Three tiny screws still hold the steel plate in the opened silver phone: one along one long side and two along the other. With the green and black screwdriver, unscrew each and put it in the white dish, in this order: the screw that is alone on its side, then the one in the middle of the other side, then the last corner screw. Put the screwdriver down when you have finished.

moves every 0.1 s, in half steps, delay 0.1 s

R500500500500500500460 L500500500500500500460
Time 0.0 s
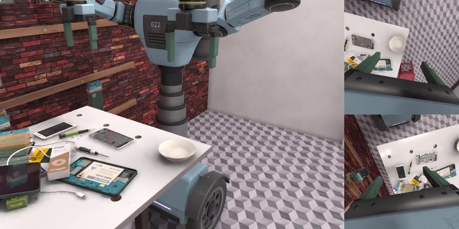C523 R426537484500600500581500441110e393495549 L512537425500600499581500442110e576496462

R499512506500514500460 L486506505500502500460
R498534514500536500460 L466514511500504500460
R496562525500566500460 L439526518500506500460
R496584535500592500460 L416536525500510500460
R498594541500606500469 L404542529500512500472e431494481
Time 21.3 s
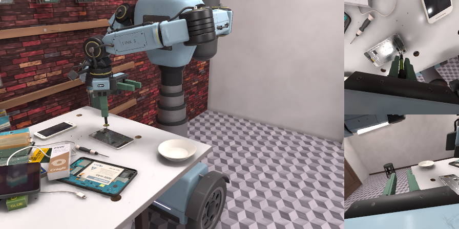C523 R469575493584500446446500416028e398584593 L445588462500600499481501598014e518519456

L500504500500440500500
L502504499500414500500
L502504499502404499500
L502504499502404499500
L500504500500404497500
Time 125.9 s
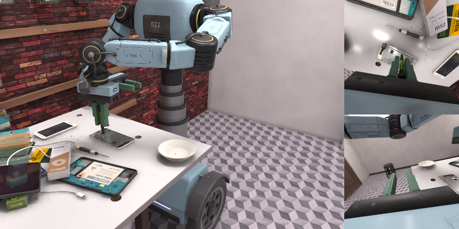C523 R469575494584500446446501416028e398584593 L447588442500600500404500527014e521537456

L502504503500402497500
L502504503500402497500
L501504502500402500500
L501504502500402500500
L501504502500402500500
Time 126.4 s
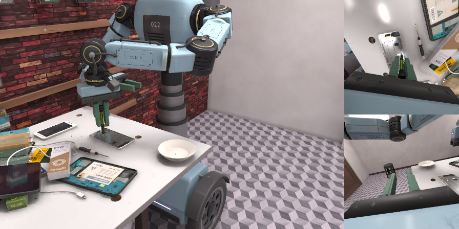C523 R469575494584500446446501416028e398584593 L447588443500600500419500442014e521540457

L500506503500402497500
L500504503502404499500
L500504503500402500500
L500504503500400500500
L498504501502402499500
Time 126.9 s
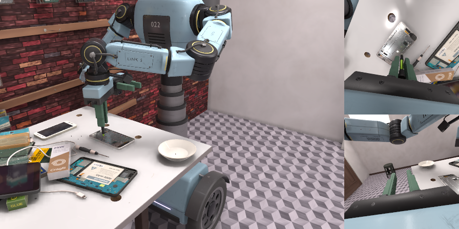C523 R469575494584500446446501416028e398584593 L447588443500600500495500400014e520544458

L498504501502404499500
L498504501499404498500
L498504501499402498500
L496504501500402500500
L497506500500402500500
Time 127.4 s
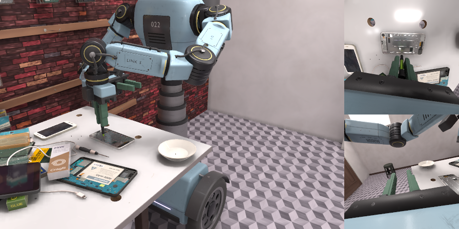C523 R469575494584500446446501416028e398584593 L447588444500600500574500433014e519547460

L497504500500402500500
L499504498500400500500
L499504498500400500500
L499504498500402500500
L499504498500402500500
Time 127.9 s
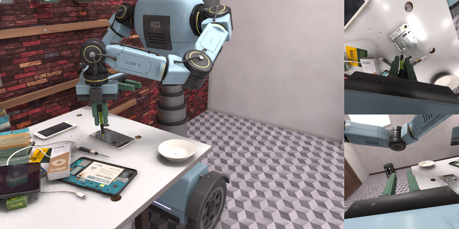C523 R469575494584500446446501416028e398584593 L446588443500600500599500516014e517552462

L498506497500402500500
L499504496500402500500
L500504497500402500500
L500504497500404500500
L502502499500414500500
